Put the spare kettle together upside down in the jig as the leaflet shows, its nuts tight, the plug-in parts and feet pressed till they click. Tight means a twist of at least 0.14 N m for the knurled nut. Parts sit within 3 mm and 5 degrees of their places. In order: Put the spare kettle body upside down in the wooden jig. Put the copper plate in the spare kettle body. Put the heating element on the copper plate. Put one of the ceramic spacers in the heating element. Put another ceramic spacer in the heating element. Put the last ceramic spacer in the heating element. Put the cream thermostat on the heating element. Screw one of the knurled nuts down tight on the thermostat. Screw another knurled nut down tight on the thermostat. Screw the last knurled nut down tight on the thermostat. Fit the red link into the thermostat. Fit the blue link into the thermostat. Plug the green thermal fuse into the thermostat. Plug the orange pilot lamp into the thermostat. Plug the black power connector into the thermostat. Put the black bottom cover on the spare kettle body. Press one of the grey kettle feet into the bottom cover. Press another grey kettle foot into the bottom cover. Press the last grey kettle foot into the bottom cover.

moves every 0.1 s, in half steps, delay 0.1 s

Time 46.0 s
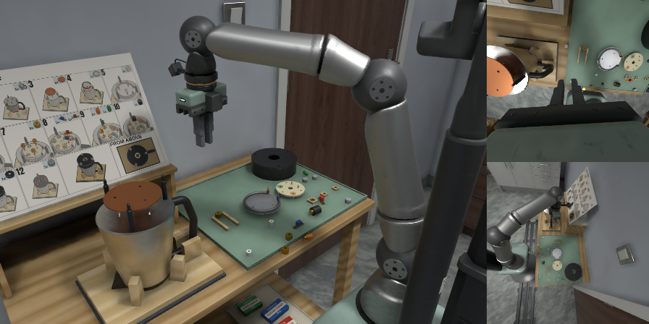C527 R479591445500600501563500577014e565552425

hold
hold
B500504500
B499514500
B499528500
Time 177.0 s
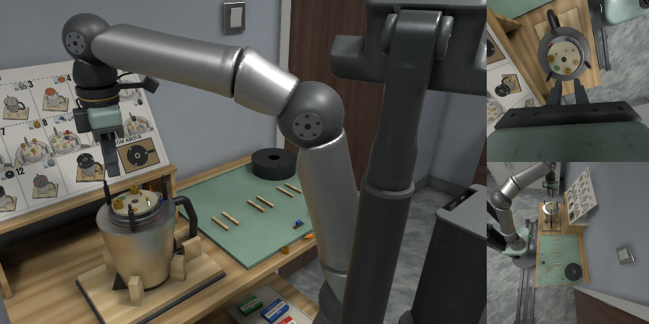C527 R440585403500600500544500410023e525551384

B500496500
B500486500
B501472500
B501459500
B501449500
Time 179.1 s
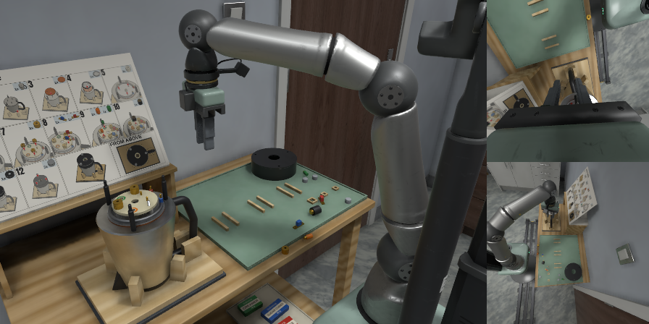C527 R483590435500600500557500418029e569550415

R558560494500440500500
R561568494500434500500
R561570494500432500500
R562570496500432500500
R563570494500432500500
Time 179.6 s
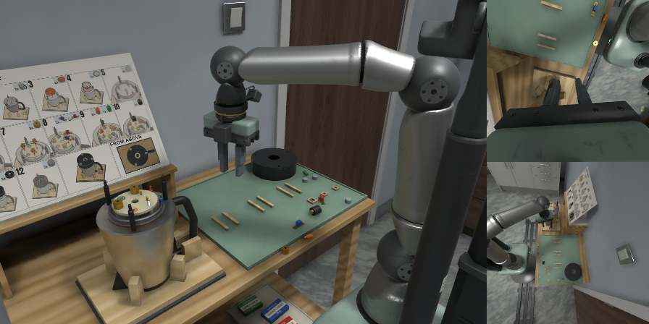C527 R498607434500600500592500461029e587548412

R563570494500432500500
R563570494500432500500
R562570496500432500500
R562570496501430498500
R561570494501432498500
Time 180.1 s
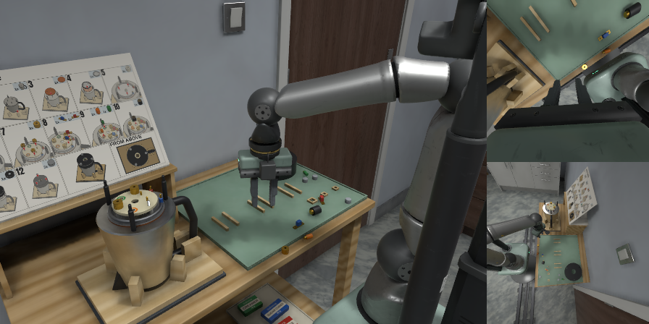C527 R515627432499600500597501526029e602549410

R554574496500442500500e535506509
R542574497500454500500e521504513
R525558498500472500500
R510538498500490500500
R503520500
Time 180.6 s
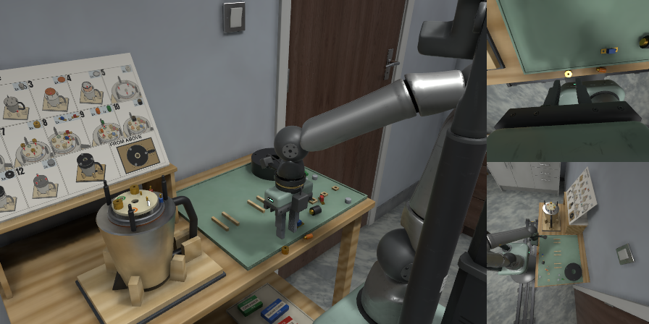C527 R527645431499600500577500564029e607550412

hold
R500500500500500500500
hold
hold
R500508500
R498518499
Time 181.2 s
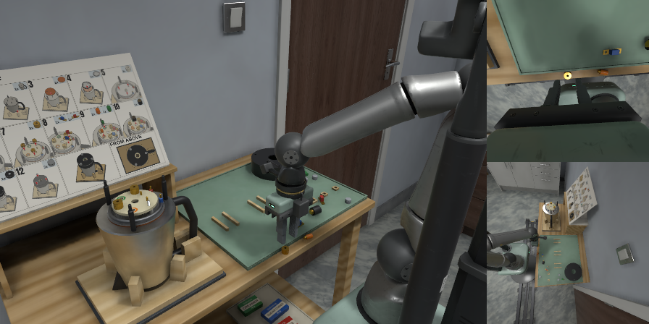C527 R527648431499600500577500564029e606549412

R498530499498500499500
R501536498
R500530500
R500518500
R500508500
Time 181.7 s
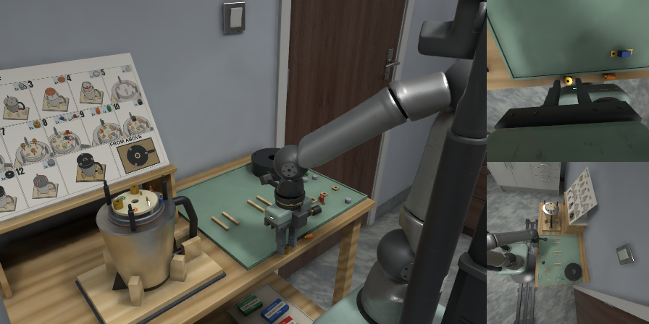C527 R526655431500600499577500564029e601549412

hold
R500500500
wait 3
R498500499
hold
R498500499
hold
hold
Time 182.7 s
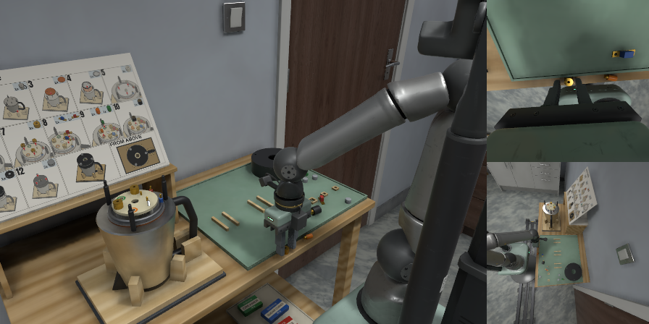C527 R526656431500600499577500564029e600549412

hold
R500500500500500500471
hold
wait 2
R500494500
R500480500
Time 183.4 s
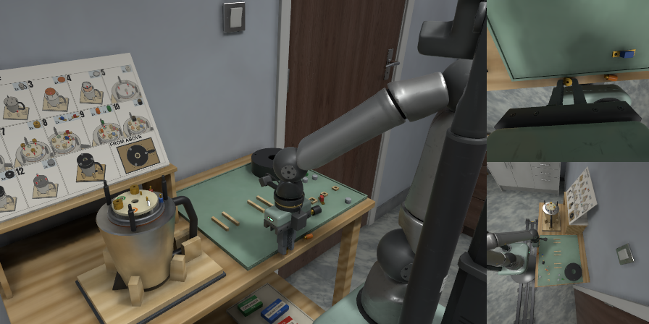C527 R526655431500600499577500564017e601549412

R496454499500496500500
R487426497500490500500
R469416489501474498500
R443420480501454498500
R424430474500438500500
